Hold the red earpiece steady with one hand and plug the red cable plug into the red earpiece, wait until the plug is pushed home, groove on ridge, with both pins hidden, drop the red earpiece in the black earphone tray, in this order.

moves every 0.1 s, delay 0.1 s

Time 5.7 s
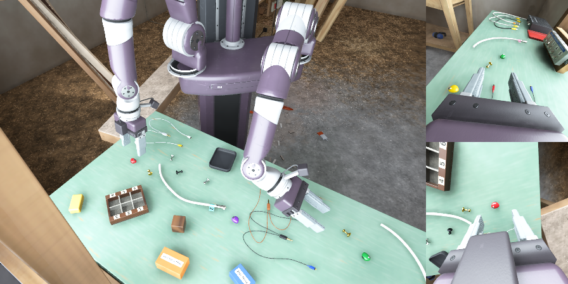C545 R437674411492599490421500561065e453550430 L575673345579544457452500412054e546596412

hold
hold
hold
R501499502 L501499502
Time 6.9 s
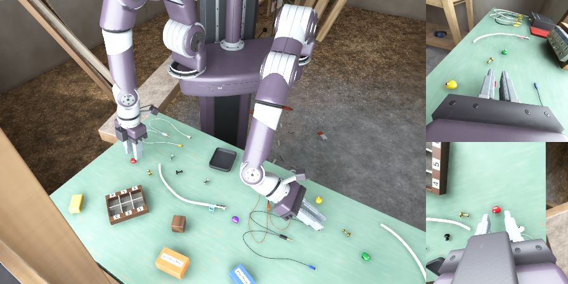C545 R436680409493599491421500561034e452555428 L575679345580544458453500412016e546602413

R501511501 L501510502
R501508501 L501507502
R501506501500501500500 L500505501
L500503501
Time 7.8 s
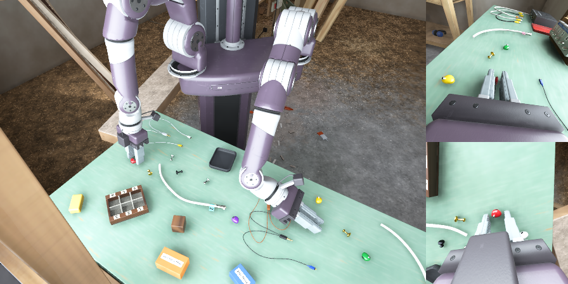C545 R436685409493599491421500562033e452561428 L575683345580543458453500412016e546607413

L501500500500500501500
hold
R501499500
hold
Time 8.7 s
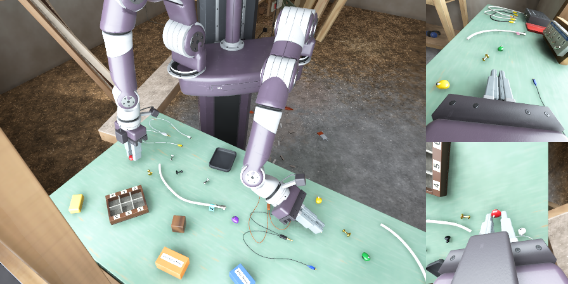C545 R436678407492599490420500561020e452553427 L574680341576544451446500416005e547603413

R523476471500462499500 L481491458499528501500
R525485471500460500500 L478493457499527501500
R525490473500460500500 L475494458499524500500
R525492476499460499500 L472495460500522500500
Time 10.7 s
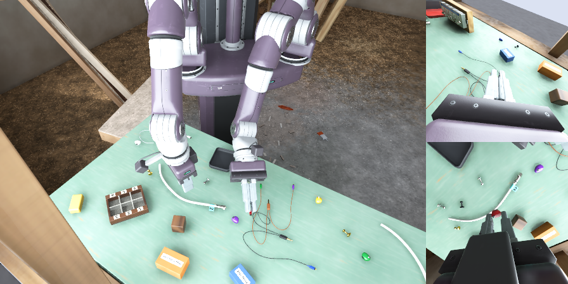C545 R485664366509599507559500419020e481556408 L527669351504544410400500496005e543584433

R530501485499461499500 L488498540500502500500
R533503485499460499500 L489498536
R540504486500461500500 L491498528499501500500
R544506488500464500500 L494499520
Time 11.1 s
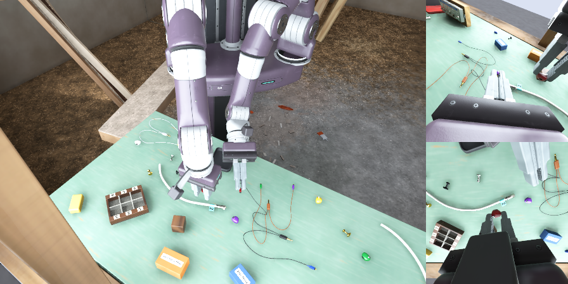C545 R498665359504599512594500466020e489561403 L521668368500544410400500499005e539580442

R542508495499477499500 L497499510
R535510504 L499499504500500500500
R523509511499499499500
R512507514
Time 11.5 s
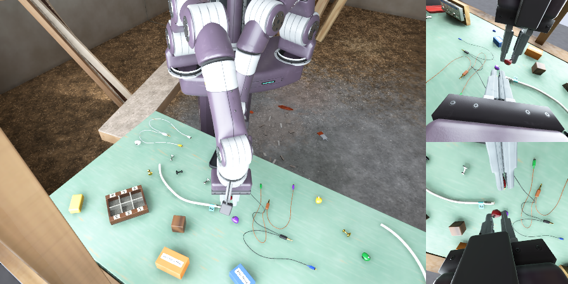C545 R515669357499599512600501500020e500567400 L519668373500544410400500500005e538579445

R505503510
hold
R500499502
hold
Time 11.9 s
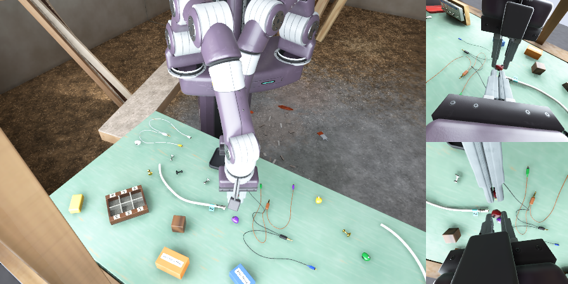C545 R518671360500599512600500500020e502567402 L519668373500544410400500500005e538579445

R500499501 L501500500
L499500497
L497501493
L498501491
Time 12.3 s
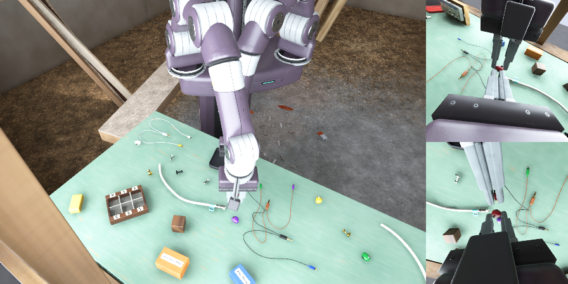C545 R518671360500599512600500500020e502567402 L519669372500544410400500500005e538580444

L499499492
L500498494
L501499496
hold
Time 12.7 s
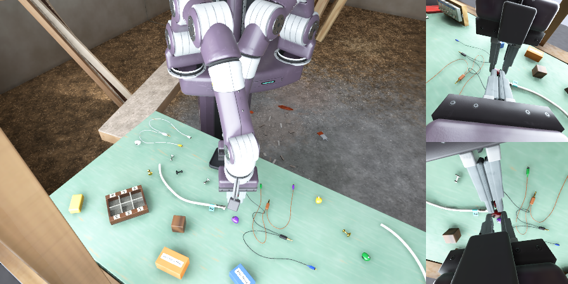C545 R518671360500599512600500500020e502567402 L518669368500544410400500500005e538581443

L501499500
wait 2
L501499499
L501499498
L501499497
L501499496
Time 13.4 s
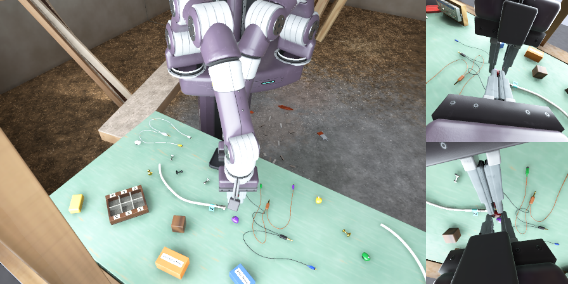C545 R518671360500599511600500500020e502567402 L518669368500544410400500500005e538581442

L501498496
L501498496
hold
hold
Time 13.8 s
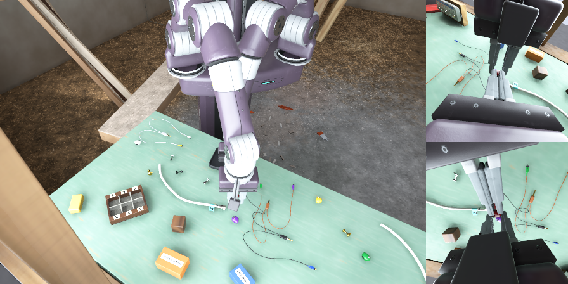C545 R518671359500599510600500500020e502567402 L518669367500544410400500500005e538581441

hold
hold
L500497497
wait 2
L501498498
hold
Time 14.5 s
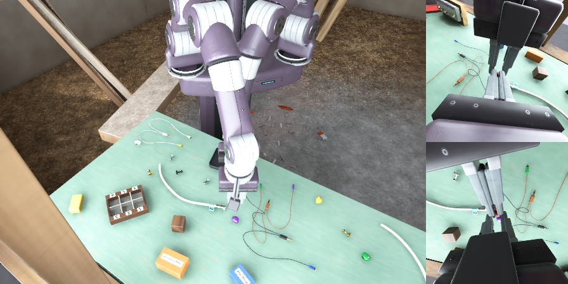C545 R518671360500599511600500500020e502567402 L518669366500544410400500500005e538581441

hold
L501498497
L501498496
L501498496
L500498496
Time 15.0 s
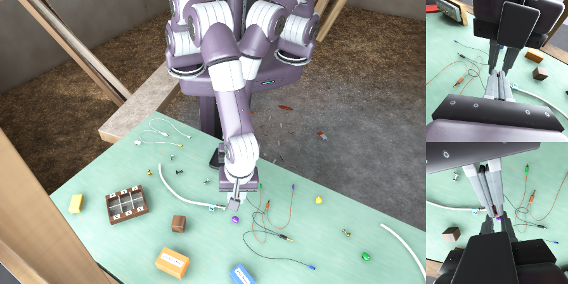C545 R518671359500599510600500500020e502567402 L518669366500544410400500500005e538581441

L500498496
L501498496499500500500
hold
hold
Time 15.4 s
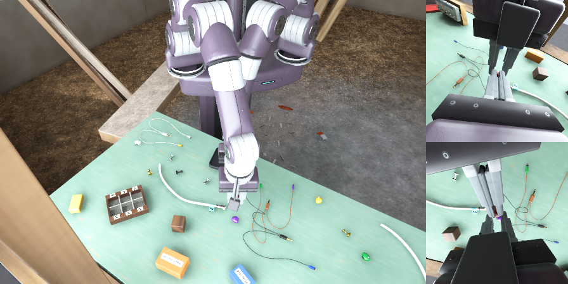C545 R518671359501599510600500500020e502567402 L518669366500545411400500500005e538581441

L501499499
L500499502
L500498503
L501498504
hold
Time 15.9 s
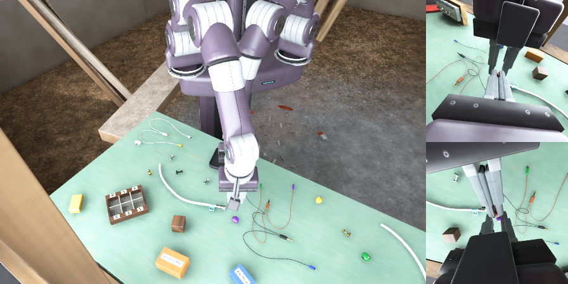C545 R518671360500599511600500500020e502567402 L518669367500544410400500500005e538581441

hold
hold
L501498501500499500517
hold
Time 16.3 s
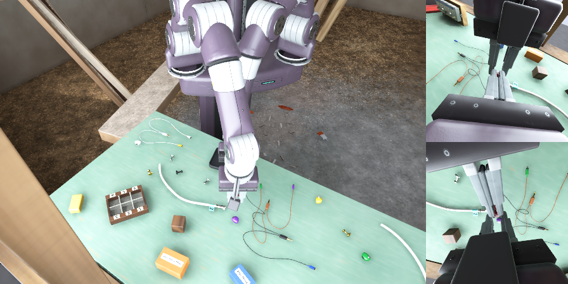C545 R518671360500599512600500500020e502567402 L518669367500544410400500500005e538581442

hold
hold
L501495507
L503489516
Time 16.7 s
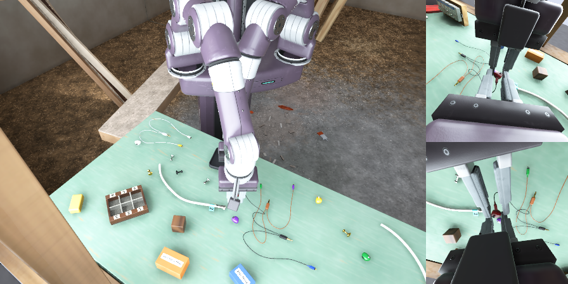C545 R518671360500599512600500500020e502567402 L519668367500544410400500500022e538580442

L513482519500499500500
L529476514500496500500
L544476505500490500500
L553482497500484500500
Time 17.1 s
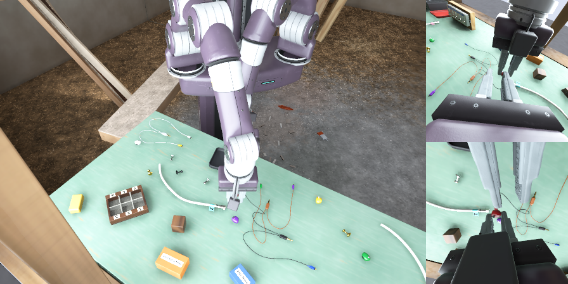C545 R518671360500599512600500500020e502567402 L527660373503544410400499496022e542573446

R500499506500503500500 L556487493500480499500
R497499517500508500500 L557490492499477499500
R496499525500516500500 L558492493499475500500
R496499527500525500500 L559494493500475500500
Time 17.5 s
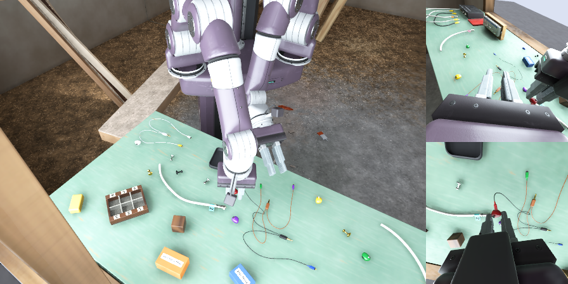C545 R517671365501599512600500492020e501565403 L550655370529544415405500468022e548567445

R496499525500530501500 L558495492500476499500
R497499523501532501500 L558497492500477499500
R497499521501532500500 L555498493500480500500
R497499519500532500500 L549498493500484500500
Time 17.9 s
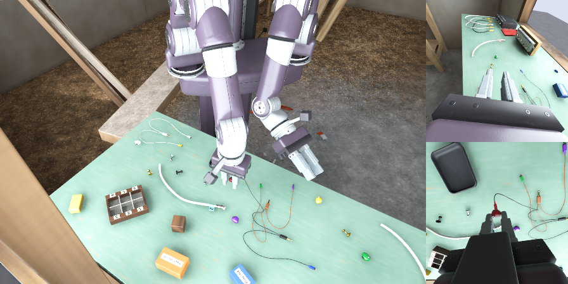C545 R516671375506599510586500450020e499560409 L574654366555544429421500439022e554567438

R497499519500532500500 L536498496500489500500
R498499518500532500500 L518499499
R497499517500532500500
R497500517500532500500
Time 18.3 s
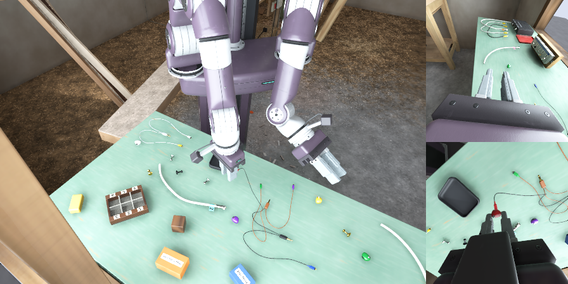C545 R515671382510599506553500415020e497556413 L586654364563545436429500430022e559568434

R497500517500532500500
R497499516500531501500
R497500517501531501500
R497500518501532500500
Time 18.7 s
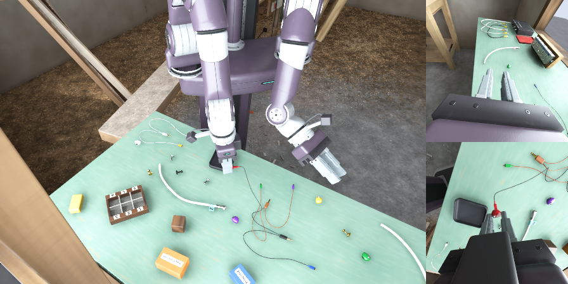C545 R514671389511599501509500400020e497553417 L586654364563544437429500429022e559568434

R496500518500532500500
R496500519500532500500
R496501520500532500500
R495502521500532501500
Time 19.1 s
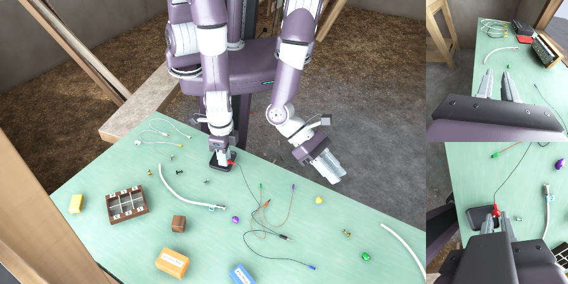C545 R512672396511599495462500408020e497550421 L586654364563544437429500429022e559568434

R494504524501529501500
R494506526500525500500
R495509524500518500500
R497511518
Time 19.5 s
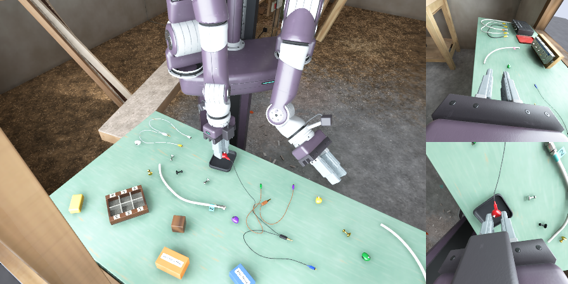C545 R510674406508599492428500431020e498550427 L586654364563545437429500429022e559568434

R498509510
R499504504
hold
R500499501500500500500
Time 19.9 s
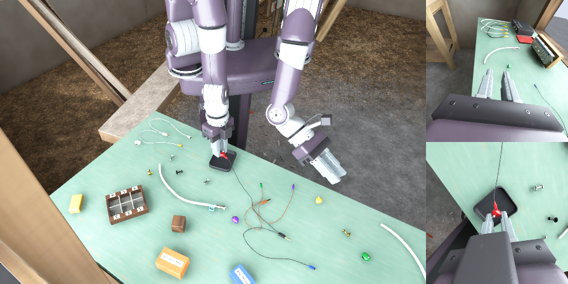C545 R509678410507599492426500433020e497553430 L586654364563545437429500429022e559568434

hold
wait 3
R500499501499501500500 L499499501
hold
R500500501500500500500
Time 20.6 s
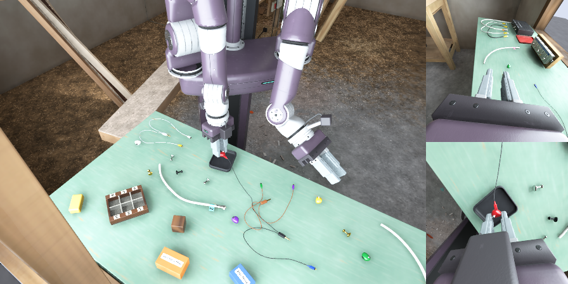C545 R509677410507599491425500434020e497553431 L586654364563545437429500429022e559568434

hold
R501500501
R502505502
R503511502
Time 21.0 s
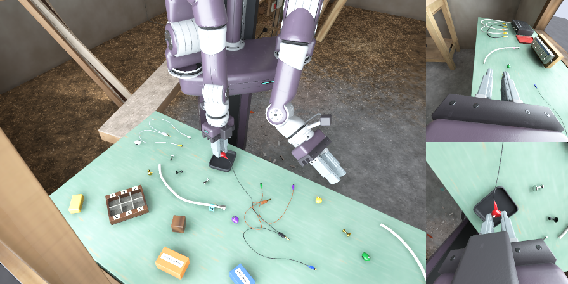C545 R509678410507599492425500434020e497553430 L586654364563545437429500429022e559568434

R503512502
R501510501500500500514
R500505501499500500508
hold
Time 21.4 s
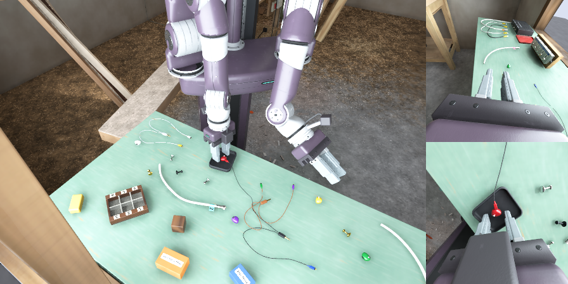C545 R510683410507599492425500434032e498558430 L586654364563545437429500429022e559568434

hold
hold
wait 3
R500493500 L509499503
R501485500 L518499505
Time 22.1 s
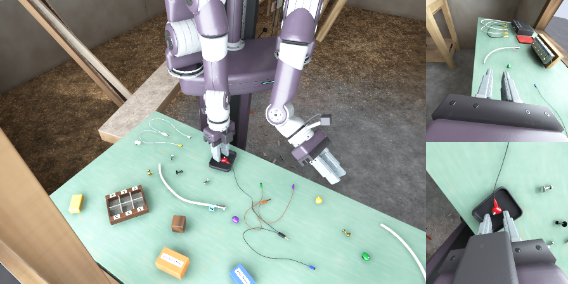C545 R510683410507599491425499434028e498559431 L586654364563545437429500429022e559568434

R502476500 L525499507
R504470497501498500500 L528499508
R513471485501489500500 L528499508
R523477473502480501504 L526500506
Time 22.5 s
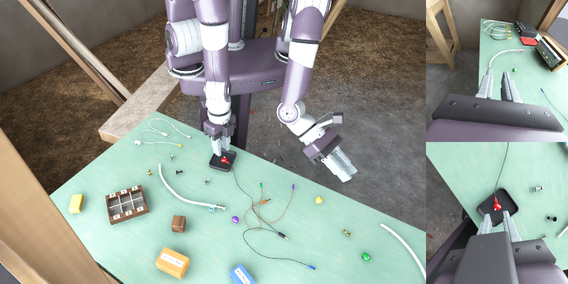C545 R511674409507599491426500433028e498550430 L595654366563545436429500429022e565567435

R527487468502471502500 L522500505
R527496468502466503510 L517500504
R525500470501465503500 L509499503
R523502472500465502516
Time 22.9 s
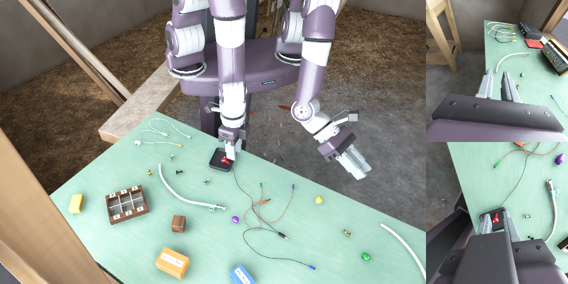C545 R521667397507600497456500410028e507544417 L605654368563545436429500430022e570566437

R523503472500464502500
R523504471500464503500
R525506469499465503500
R526507467499468502500 L500499500
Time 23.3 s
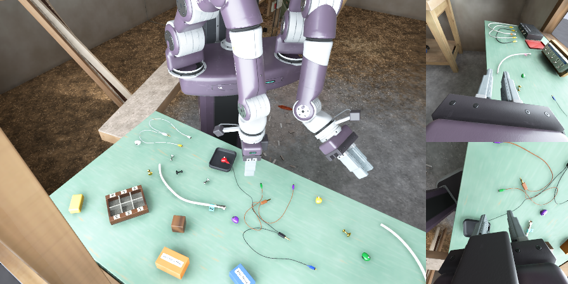C545 R531669385502600501508501400044e513550411 L605654369563545436429500429022e570566437

R524508470499476501500
R520509475499486500500
R515508481499494500500
R511507487
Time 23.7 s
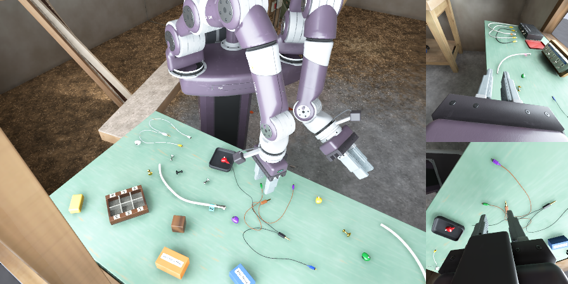C545 R541672372499600501543501410044e518559406 L605654368563545437429500429022e570566437

R506504494
hold
hold
hold
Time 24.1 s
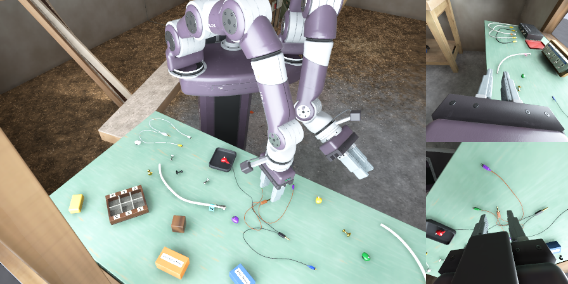C545 R544674368499600500544501410044e520563404 L605654368563545437429500429022e570566437

hold
hold
R498499500
hold
hold
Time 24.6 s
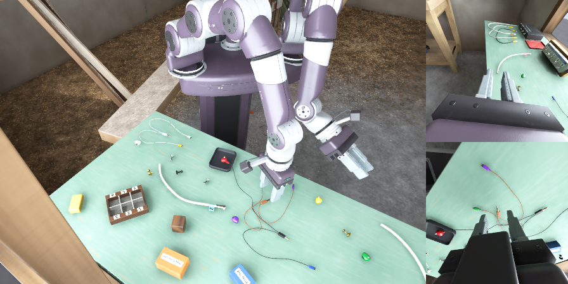C545 R544674368499600500544500410044e520563404 L605654368563545437429500429022e570566437

hold
R501508501500500500475
R502516500500500500473
R501518500
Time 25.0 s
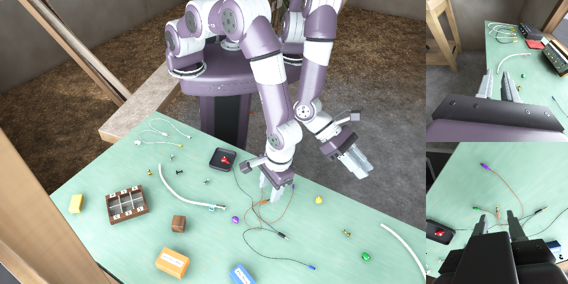C545 R544676368499600500544500410042e520564404 L605654368563545437429500429022e570566437

R500516500
R499513501
R499509501
hold
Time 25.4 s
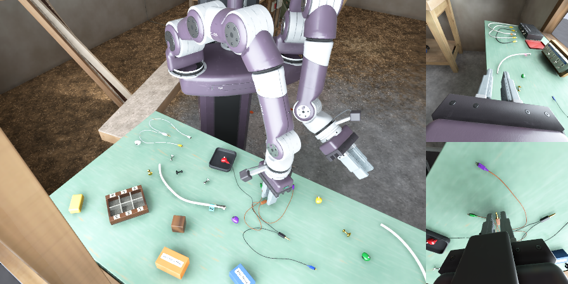C545 R544683368499600500544501410017e522570402 L605654368563545437429500429022e570566437

hold
hold
R499500501499500499483
hold
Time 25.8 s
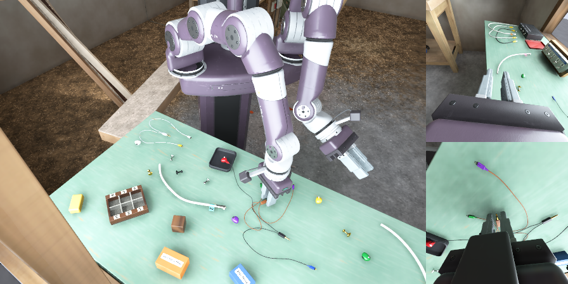C545 R544684368500600500544500410017e522571401 L605654368563545437429500429022e570566437

R500499501500500500500
hold
R499498501500499500500
R498497501500497500500
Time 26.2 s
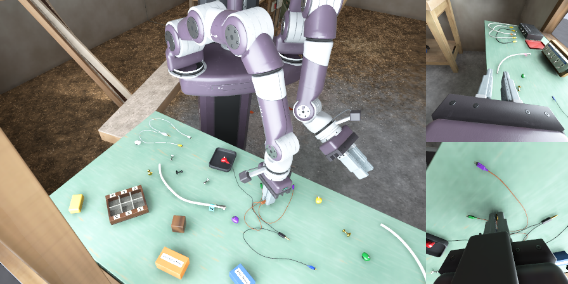C545 R544684368500600500544500410008e522570402 L605654368563545437429500429022e570566437

R497496503500491500500
R496497505500481500500
R494498506500473500500
R492498506500468500500
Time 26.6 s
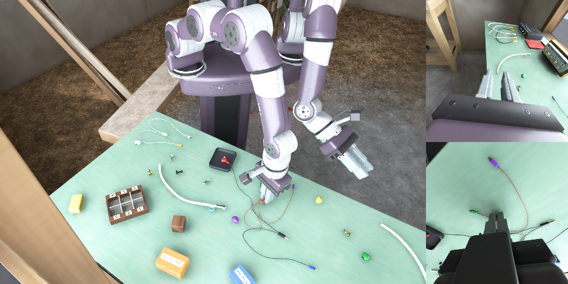C545 R543683369500600500561500421008e521569402 L605654368563545437429500429022e570566437

R491499506500467500500
R490499506500467500500
R491499505500470500500
R493501505501475500500
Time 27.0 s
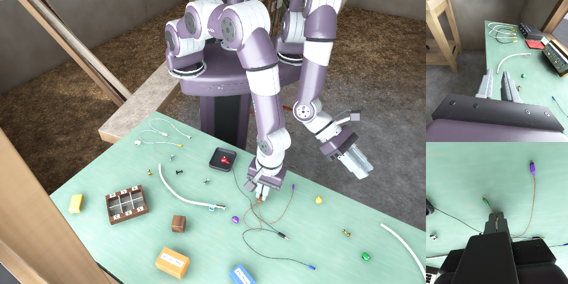C545 R539683371500600499591500458008e520567402 L605654368563545437429500429022e570566437

R495502503500483500500
R498502502
hold
R500500501500500500500
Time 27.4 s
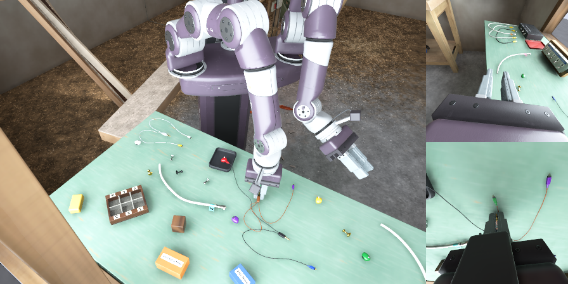C545 R538684372500600500597500477008e519567402 L605654368563545437429500429022e570566437

hold
hold
hold
hold
R499499501500500500514
